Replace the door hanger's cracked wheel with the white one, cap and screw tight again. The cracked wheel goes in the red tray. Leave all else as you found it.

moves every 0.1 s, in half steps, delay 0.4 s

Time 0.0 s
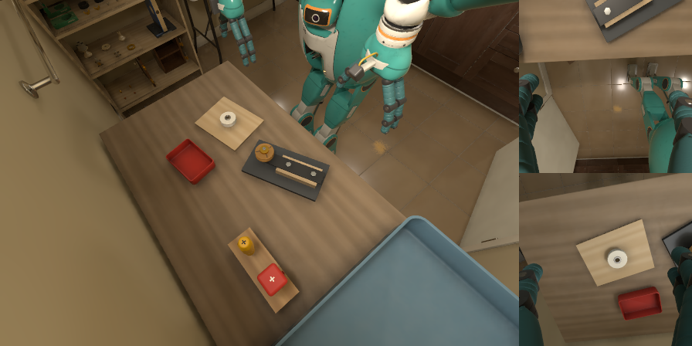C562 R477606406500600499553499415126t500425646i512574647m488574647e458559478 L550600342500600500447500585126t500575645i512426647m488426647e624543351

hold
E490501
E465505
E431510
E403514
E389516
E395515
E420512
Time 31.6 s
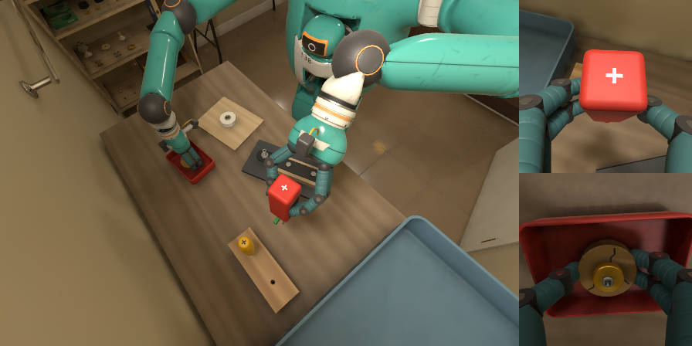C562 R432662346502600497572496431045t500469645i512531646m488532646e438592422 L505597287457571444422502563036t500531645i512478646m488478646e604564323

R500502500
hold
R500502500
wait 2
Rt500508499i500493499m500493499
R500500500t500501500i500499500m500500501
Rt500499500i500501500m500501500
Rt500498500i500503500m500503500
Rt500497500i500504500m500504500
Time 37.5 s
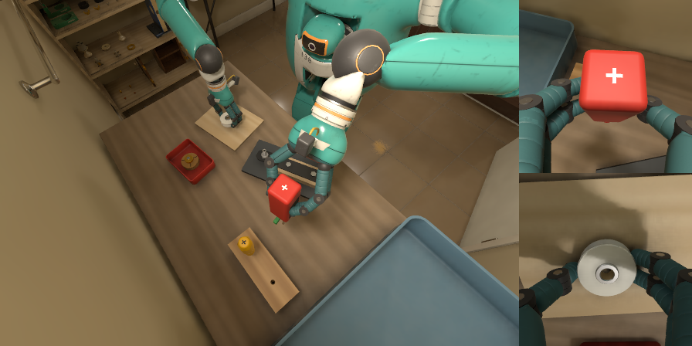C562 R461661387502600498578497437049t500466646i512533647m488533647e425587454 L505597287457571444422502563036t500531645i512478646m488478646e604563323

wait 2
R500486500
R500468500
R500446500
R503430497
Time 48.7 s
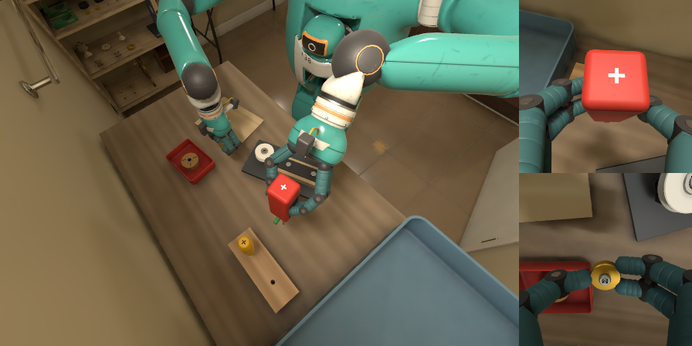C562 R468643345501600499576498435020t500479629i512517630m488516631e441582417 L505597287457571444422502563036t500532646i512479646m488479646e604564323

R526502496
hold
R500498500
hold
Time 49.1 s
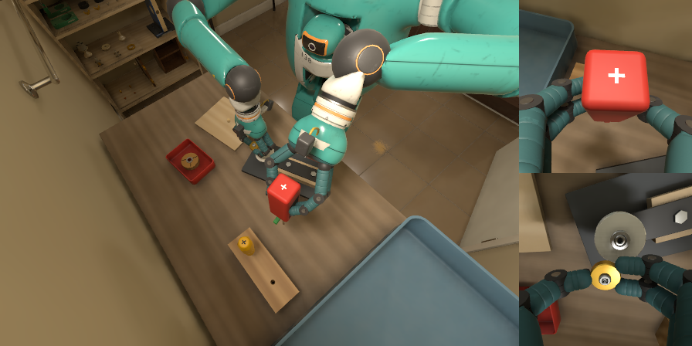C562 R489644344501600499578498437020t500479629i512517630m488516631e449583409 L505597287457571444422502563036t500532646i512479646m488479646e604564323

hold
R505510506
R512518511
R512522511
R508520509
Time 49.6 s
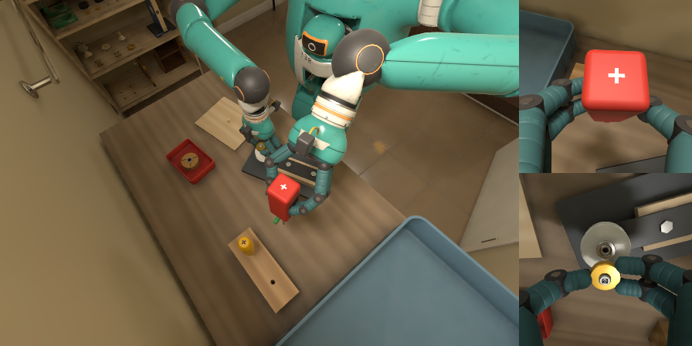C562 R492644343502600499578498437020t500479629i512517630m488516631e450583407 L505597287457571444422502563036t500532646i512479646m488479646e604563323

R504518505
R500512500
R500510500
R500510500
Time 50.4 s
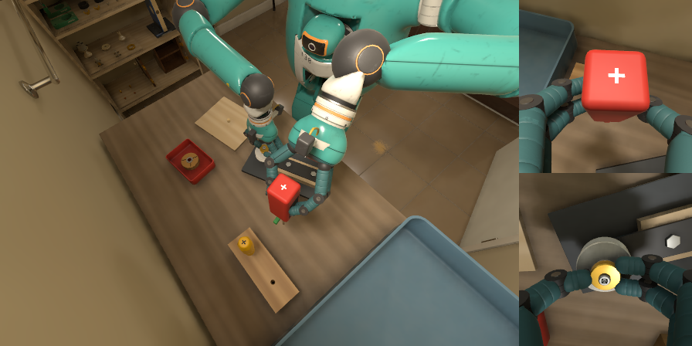C562 R494650345502600499578498437020t500479629i512517630m488516631e450587407 L505597287457571444422502563036t500532646i512479646m488479646e604564323

Rt500500501i500499500m500499500
Rt500498500i500502500m500502500
Rt500497500i500503500m500503500
Rt500496500i500504500m500504500
Rt500493500i500508500m500509500
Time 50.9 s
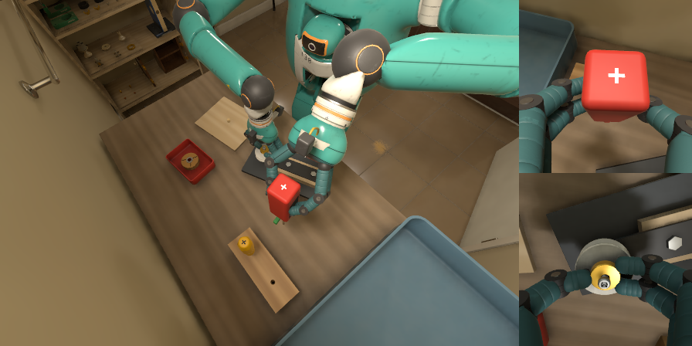C562 R494651345502600499578498437020t500479629i512517630m488516631e450587407 L505597287457571444422502563036t500532646i512479646m488479646e604563323

Rt500496500
hold
hold
hold
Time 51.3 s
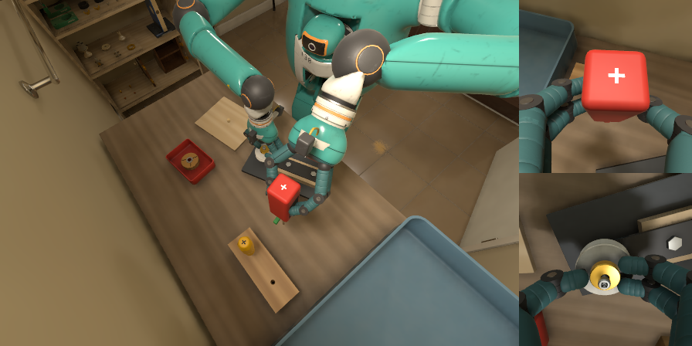C562 R494651345502600499578498437027t500475629i512520631m488519631e450587407 L505597287457571444422502563036t500532646i512479646m488479646e604564323

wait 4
R498482501t500494502i500508503m500508503
R497464503500502497500t500490508i500516514m500516514
R485460510503516482500t500481516i500519515m500519515
R472464519504530465500 L500498503
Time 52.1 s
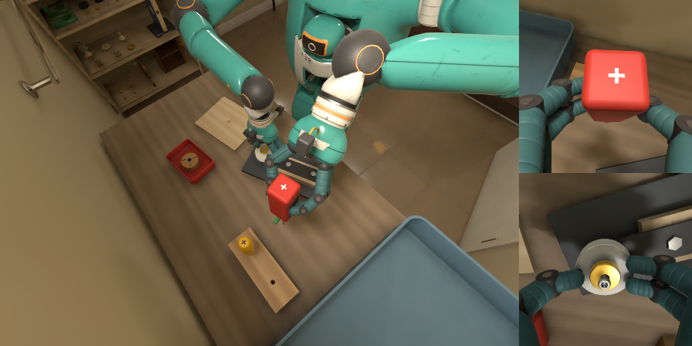C562 R494651345502600499578498437037t500472629i512526631m488526631e450587407 L505597287457571444422502563036t500532646i512479646m488479646e604564323

R463470524505538456500i500506504m500506504 L496500517
R462472527505540454500t500497501m500502501 L493500535
R465472527505540451500t500499499 L488500557501500502500
R465472527505540451500e457522573 L485502578
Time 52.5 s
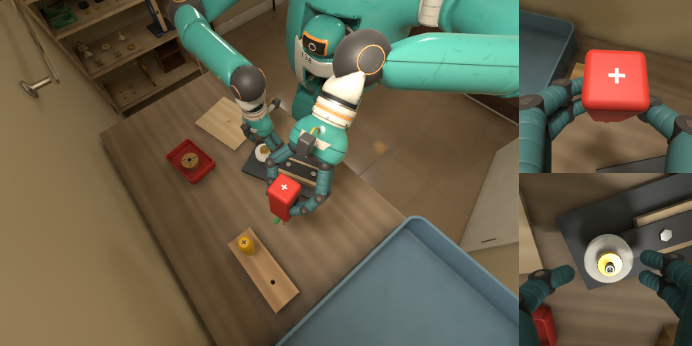C562 R492644347511599499572491431070t500457642i512544645m488544645e448585410 L505597287457571444422502563036t500532646i512479646m488479646e604563323

R465474527507540452500 L482502589
R467474526505538454500 L482502592
R470476523505538454500 L481504595
R474472519507540452500 L481502595
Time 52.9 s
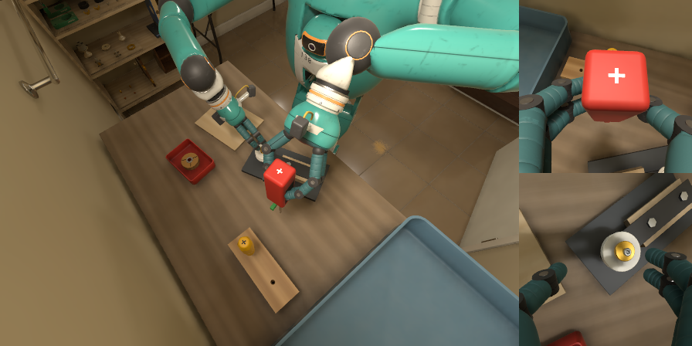C562 R485638352545589494541474413079t500451645i512548647m488548647e436590425 L503597297456571445422501563036t500532646i512479646m488479646e603563323

R483470514507540452500 L482502592501500502500
R492470509505538454500 L482502592m500519493
R500468503505538454500 L483504591e445484516
R504466499507540452500 L483502585502502499500e445482518
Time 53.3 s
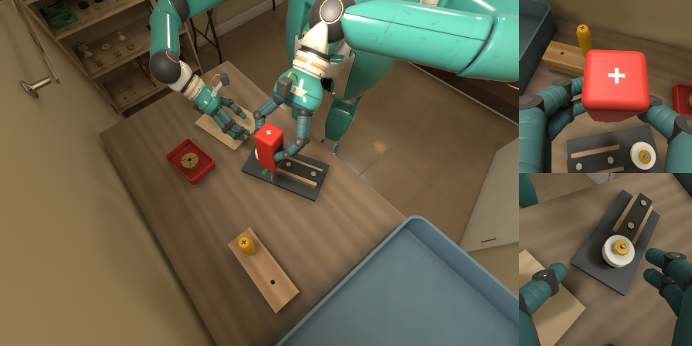C562 R478631357570568480502470405079t500451645i512548647m488548647e429596441 L499598318456571445422501563036t500532646i512479646m488479646e596561324

R513466494505540454500 L487502564
R518470490505536456500 L492502543
R516474491504528465500 L498498520
R513482494502520477500e507526520
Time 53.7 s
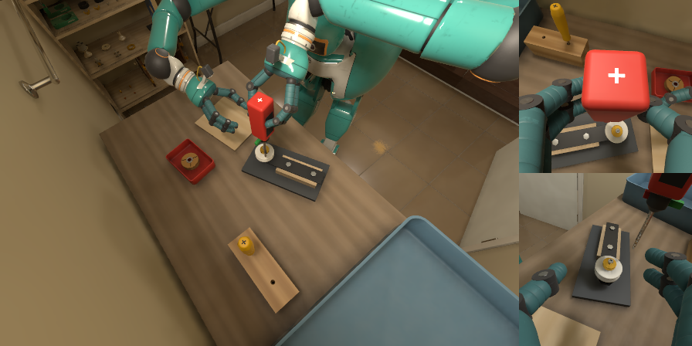C562 R477623358581542459464480409079t500451645i512548647m488548647e427602455 L495599338456571445422500563036t500532646i512479646m488479646e584559327

R507490496500510487500 L500500500
hold
hold
hold
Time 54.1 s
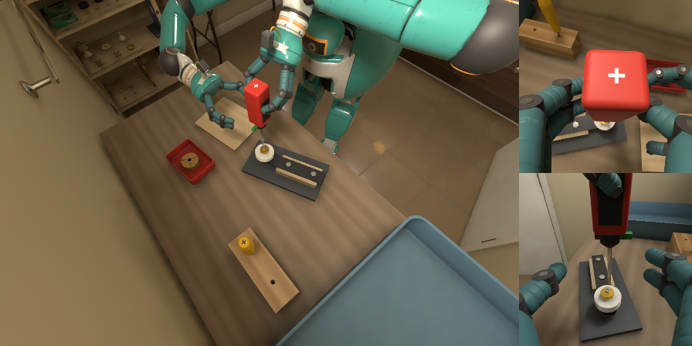C562 R480616356578520440439498420079t500451645i512548647m488548647e427608465 L494600346456571446423500563036t500532646i512479646m488479646e577557329

R514506488
R527512477
R536514469
R541514468
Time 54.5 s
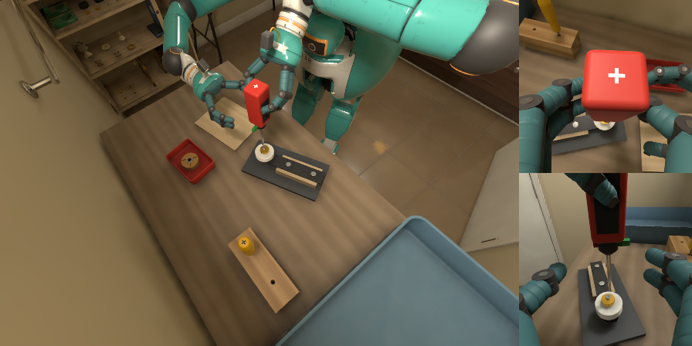C562 R480615356577517438437500422079t500451645i512548647m488548647e428610466 L494600346456572446423500563036t500532646i512479646m488479646e577557329

R539508477
R532502491
R524500506
R519502516
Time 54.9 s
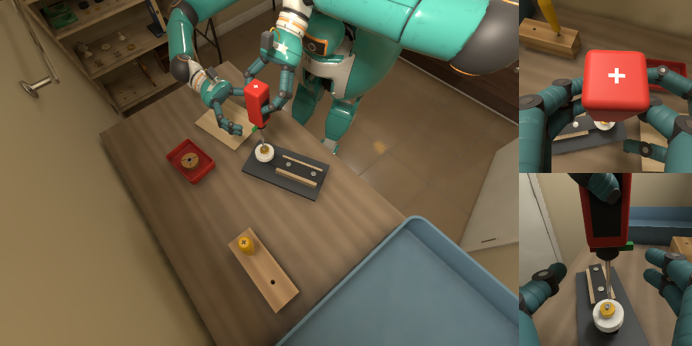C562 R486618350577517438437500422079t500451645i512548647m488548647e429613461 L494600346456572446423500563036t500532646i512479646m488479646e577557329

R517500520
R514498520i500498500
R509498511i500495500
R503500503
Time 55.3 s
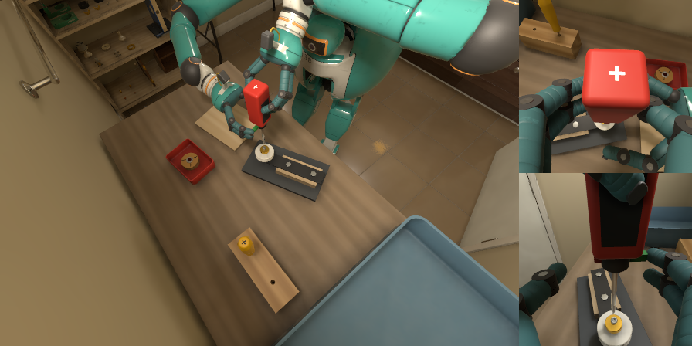C562 R493619349577517438437500422080t500451645i512549647m488548647e430613457 L494600346456572446423500563036t500532646i512479646m488479646e577557329

R492500494i500494500e498492494
R483498486i500494500e499494490
R473496487i500494500
R464496494i500498500
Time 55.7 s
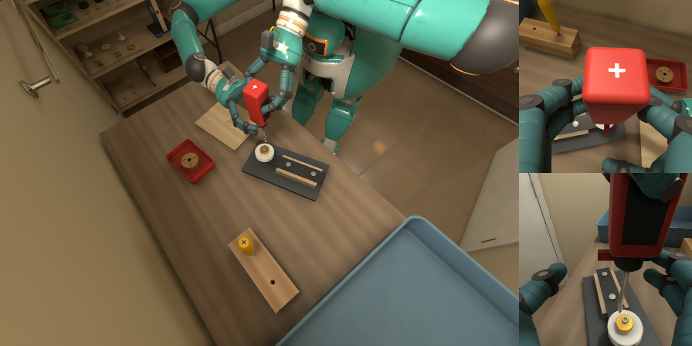C562 R495619352577517438437500422081t500451645i512551647m488548647e429613460 L494600346456572446423500563036t500532646i512479646m488479646e577557329

R455492512i500501500
R452486530i500502500
R459486529i500502500
R473492521
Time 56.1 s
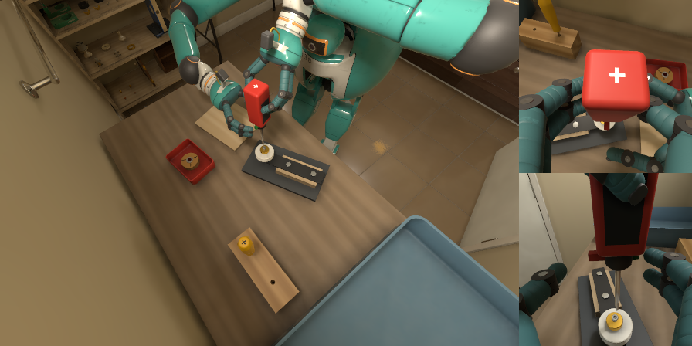C562 R490618350577517438437500422078t500451645i512546646m488548647e429612459 L494600346456572446423500563036t500532646i512479646m488479646e577557329

R487496509
hold
hold
hold
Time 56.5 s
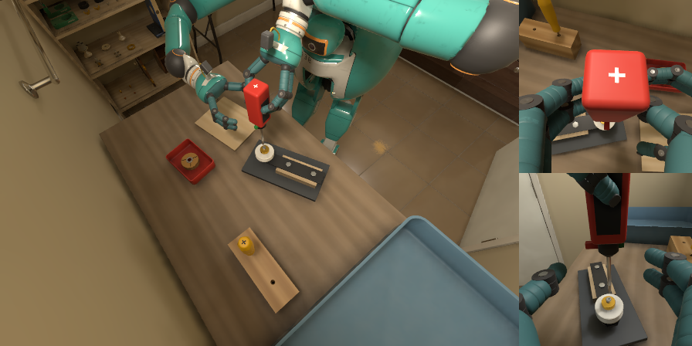C562 R481616355577517438437500422079t500451645i512547647m488548647e428611465 L494600346456571446423500563036t500532646i512479646m488479646e577557329

L503506503500500503500
L507516505500500506500
L507518505
L504514502
L501512502
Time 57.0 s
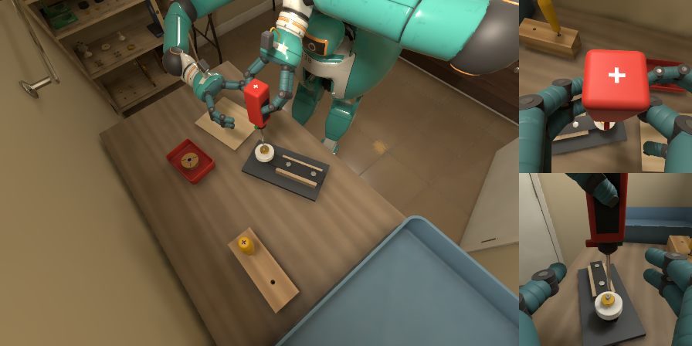C562 R480616356577517438437500422079t500451645i512547647m488548647e428611466 L494600346455571446423500563036t500532646i512479646m488479646e577557329

L501510502
hold
hold
L499504498
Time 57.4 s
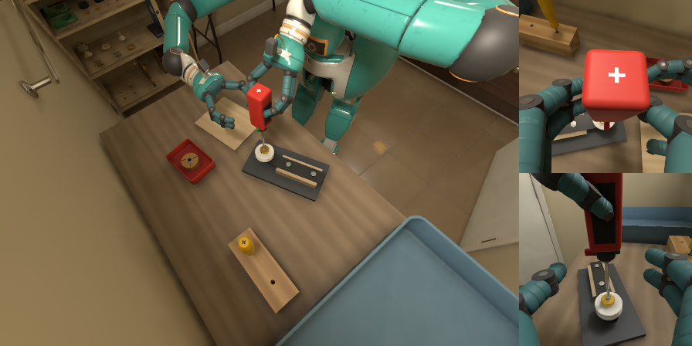C562 R480616356577517438437500422079t500451645i512547647m488548647e428611466 L495604346454570446423498563036t500532646i512479646m488479646e577560328

L497508497
L499510498
L500512500
hold
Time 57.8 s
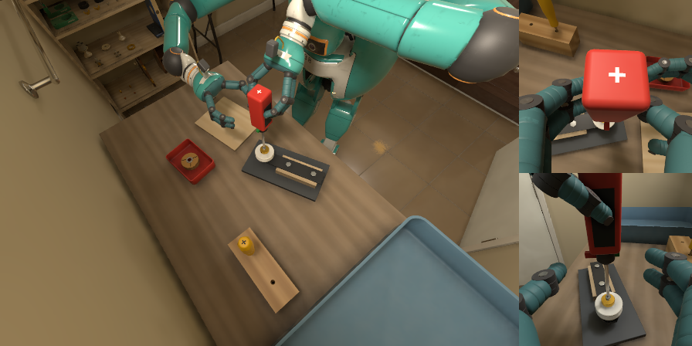C562 R480616356577517438437500422079t500451645i512547647m488548647e428611466 L495604347454570446423498563036t500532646i512479646m488479646e577560328

L500514500
hold
hold
Li500519493m500518494
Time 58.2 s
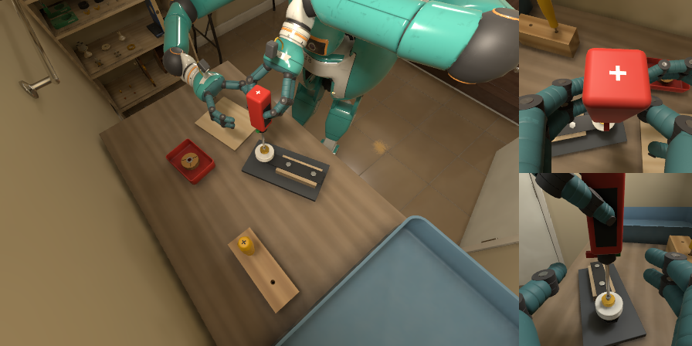C562 R480616356577517438437500422079t500451645i512547647m488548647e428611466 L494605346453570446423498563036t500532646i512479646m488479646e577561328

hold
hold
L500514500
hold
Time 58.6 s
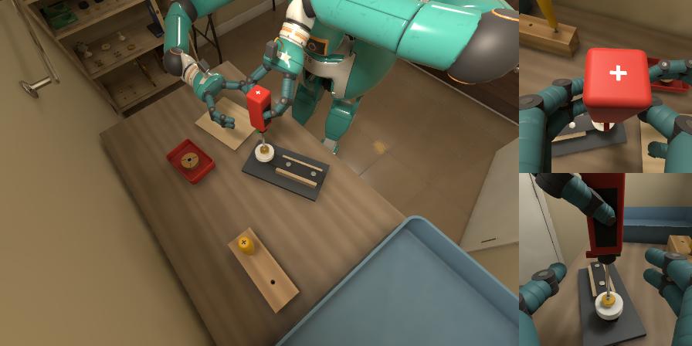C562 R480616356577517438437500422079t500451645i512547647m488548647e428611466 L494605346453570445423498563036t500532646i512479646m488479646e577561328

hold
hold
hold
hold
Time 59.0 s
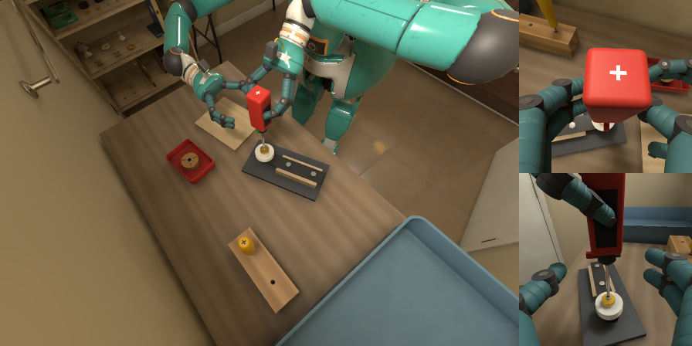C562 R480616356577517438437500422079t500451645i512547647m488548647e428611466 L494605346453570445423498563036t500532646i512479646m488479646e577561328

L500512500
hold
L502514499
hold
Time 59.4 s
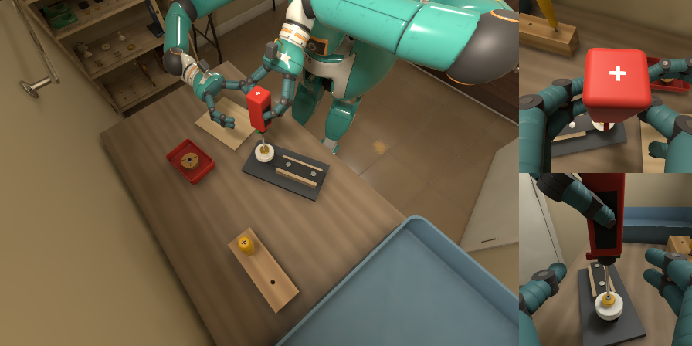C562 R480616356577517438437500422079t500451645i512547647m488548647e428611466 L494605346454570446423498563036t500532646i512479646m488479646e577561328

hold
L499514498
hold
hold
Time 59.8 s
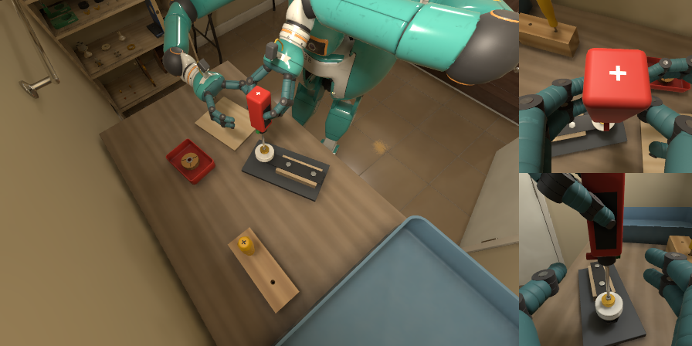C562 R480616356577517438437500422079t500451645i512547647m488548647e428611466 L494605346453570445423498563036t500532646i512479646m488479646e577561328

hold
hold
hold
hold
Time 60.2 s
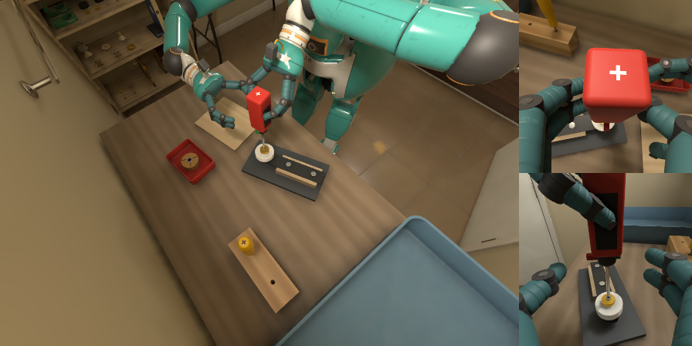C562 R480616356577517438437500422079t500451645i512547647m488548647e428611466 L494606346453570445423498563036t500532646i512479646m488479646e577561328

L500512500
hold
hold
hold
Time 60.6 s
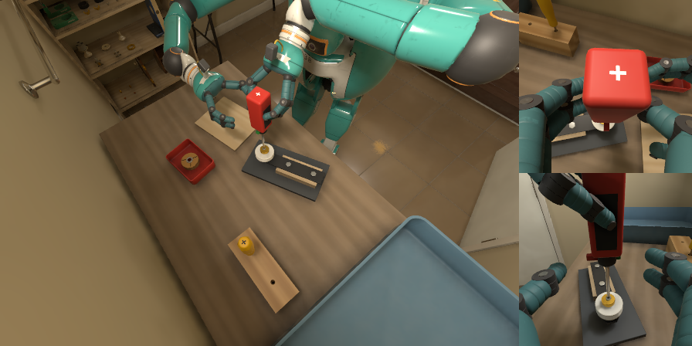C562 R480616356577517438437500422079t500451645i512547647m488548647e428611466 L494606346454570446423498563036t500532646i512479646m488479646e577561328

hold
hold
hold
hold
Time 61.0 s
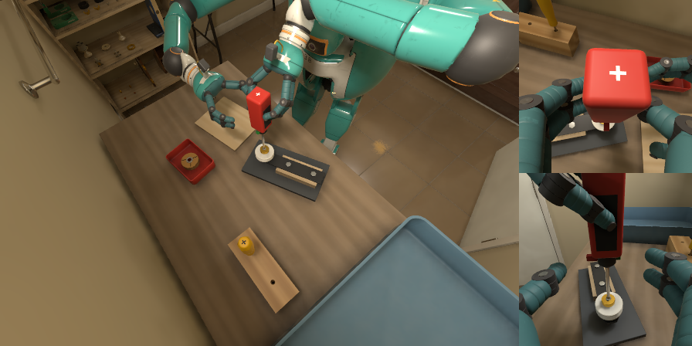C562 R480616356577517438437500422079t500451645i512547647m488548647e428611466 L494606346454570446423498563036t500532646i512479646m488479646e577562328

hold
hold
hold
Lt500472490i500518494m500516496
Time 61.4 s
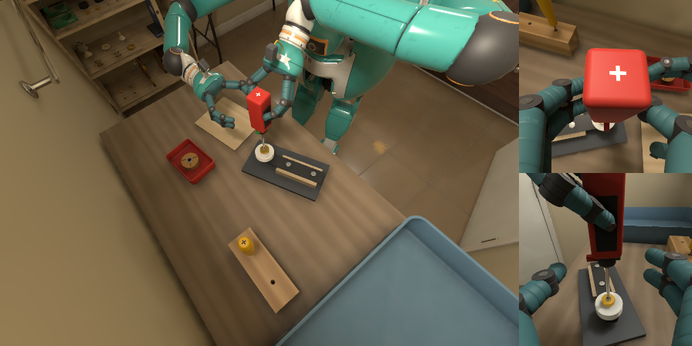C562 R480615356577517438437500422079t500451645i512547647m488548647e428611466 L494606346454570446423498563036t500532646i512479646m488479646e577562328

hold
hold
L502510499
L502512499
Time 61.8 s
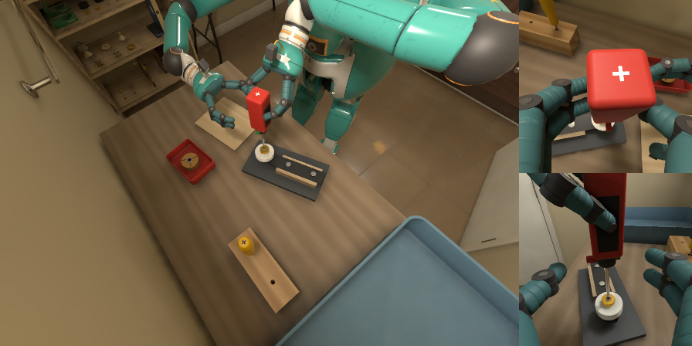C562 R480615356577517438437500422079t500451645i512547647m488548647e428611466 L494606346454570445422497562036t500533646i512479645m488480645e576562328

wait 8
L501506502500502497500
L503502503500498497500
L501500502499492498500
L500500503499488498500
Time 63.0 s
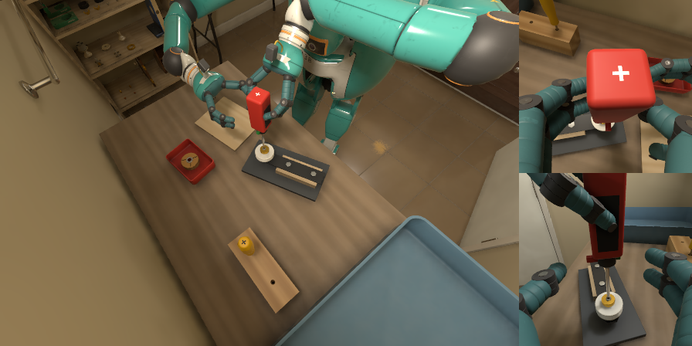C562 R480616356577517438437500422079t500451645i512547647m488548647e428611466 L494606346454570445421497562036t500533646i512479645m488480645e576562328

L500500503500488500500t500471489
L501500502500492500500
L500498500500496500500
L499494498t500473490m500519493
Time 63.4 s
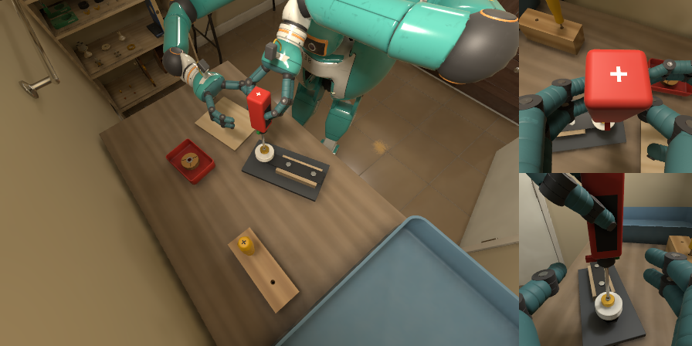C562 R480616356577517438437500422079t500451645i512547647m488548647e428611466 L495606347458570442418498557036t500532646i512479646m488479646e574561329

L499488498
L498484501
hold
hold
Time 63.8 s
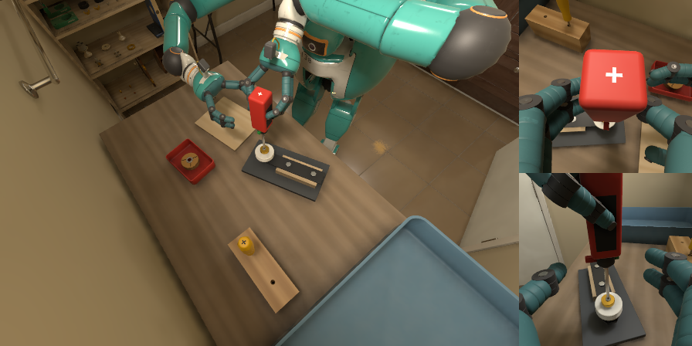C562 R480615356577517438437500422079t500451645i512547647m488548647e428611466 L495606347462570440415499552036t500531645i512478646m488478647e571561330

L500500500
hold
hold
R492498512 L503484492500502500500
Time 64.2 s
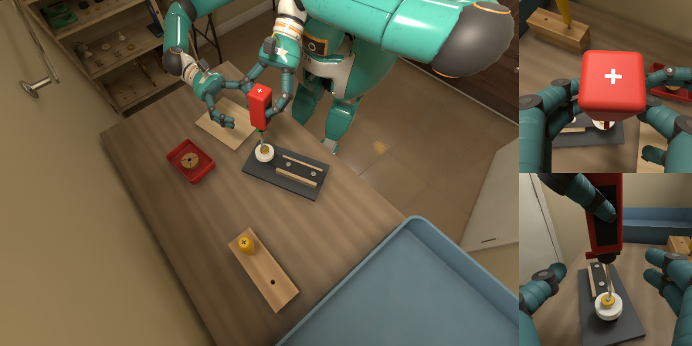C562 R480615356577517438437500422079t500451645i512547647m488548647e428611466 L495604347462570440415498552036t500531645i512478646m488478647e571560331

R481494524 L507472478500504500500
R472490538 L514478446500508500500
R465488546e501498544 L524494414502510499500
R462486548e503504547 L528500397502510499500
R464486547e507510544 L529498396500510500500
R462488548e508510540 L528498397499510498500
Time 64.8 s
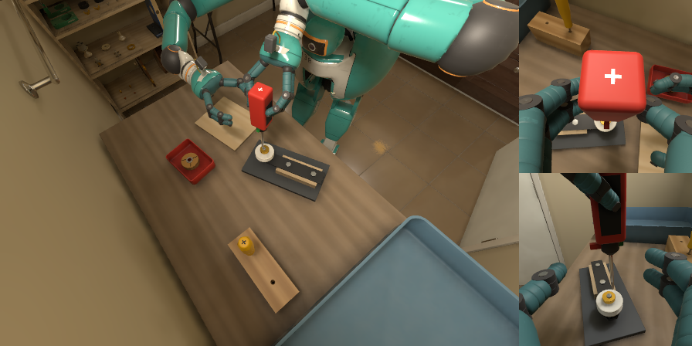C562 R478615358577517438437500422079t500451645i512547647m488548647e428610469 L495601344461570440416498554036t500531645i512478646m488478647e574558330

R464488547e510512536 L526498398499510498500
R470490539e509508529 L528498397500510500500
R478494527 L529500396500510500500
R489496515 L528498397500510500500
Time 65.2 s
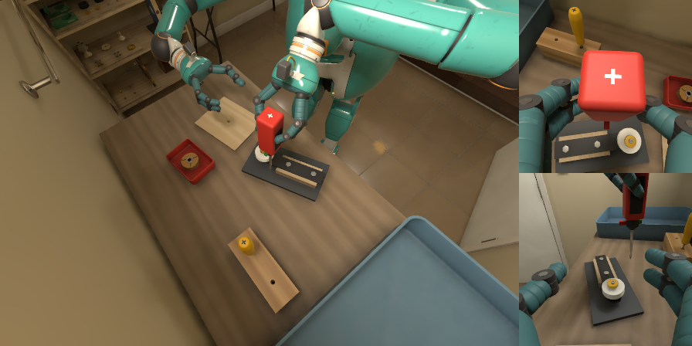C562 R470612369576518438437500422079t500451645i512547647m488548647e428610479 L501600323457571444420499560036t500530645i512477646m488478647e593561324

R497500505 L525500397500512500500
L511500396499512498500
L494504397499512498500
L466508408499512498500
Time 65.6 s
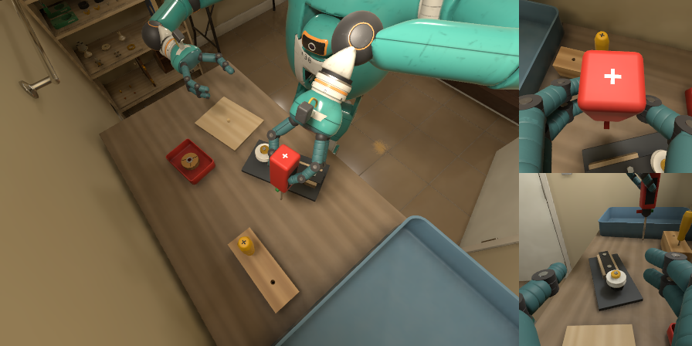C562 R463609377576518438437500422079t500451645i512547647m488548647e430611486 L506600301453571447425500566036t500530645i512477646m488478647e608564323

L445510418499510498500e425514496
L429512426499510498500e405514500
L426510435498510501500t500474491i500520493m500521492e393516507
L440510454498508501500e408516513
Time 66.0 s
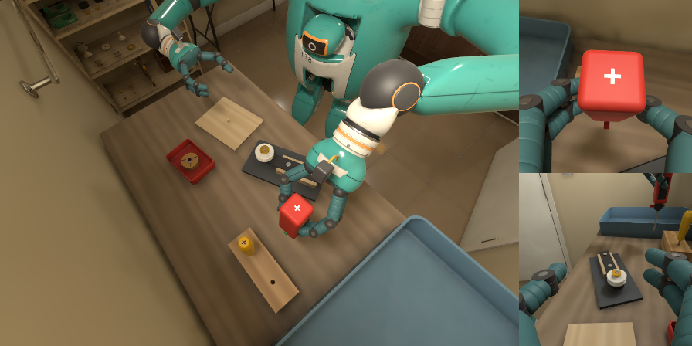C562 R463609378577517438437500422079t500451645i512547647m488548647e430611487 L508600277450572452431500573036t500530645i512477646m488478647e610567323

R500498500 L460500471497504500500e431508515
L480504489499502498500e461506507
L492500499e489500502
hold
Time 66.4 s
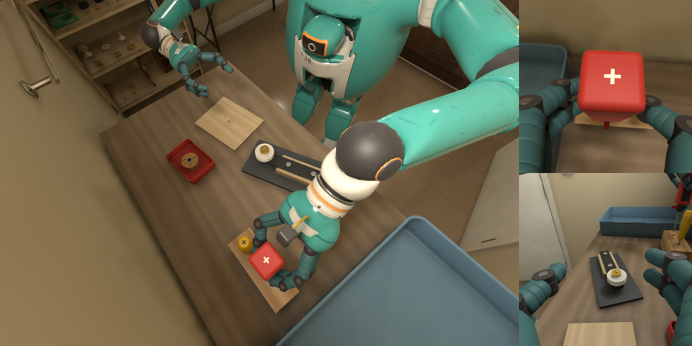C562 R463610378577517438437500422079t500451645i512547647m488548647e430612487 L494604260447572456437501578036t500530645i512477646m488478647e590572323

hold
hold
L500500500
L508500501
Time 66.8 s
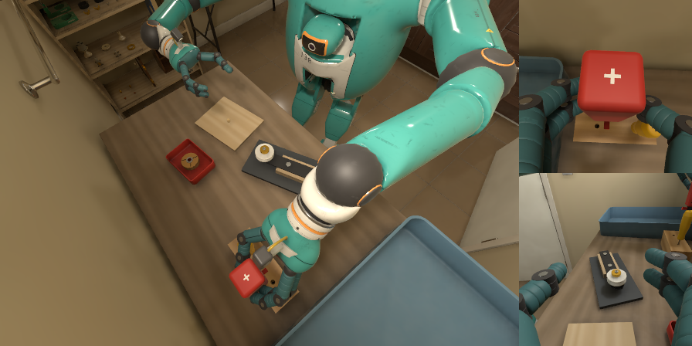C562 R463609378577517438437500422079t500451645i512547647m488548647e430611487 L489605256446572457439502579036t500530645i512477646m488478647e581573325

L520500502
L533502501
L538506502
L533510501500500503500
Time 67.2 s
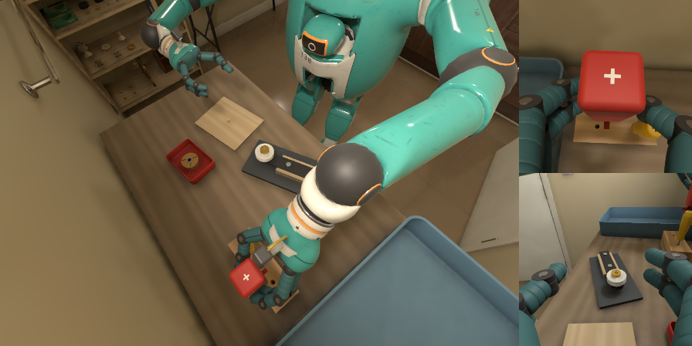C562 R463609378577517438437500422079t500451645i512547647m488548647e430611487 L489605256446572457439502579036t500530645i512477646m488478647e581573325

L517514501
L504518502
L500516500
L500522500
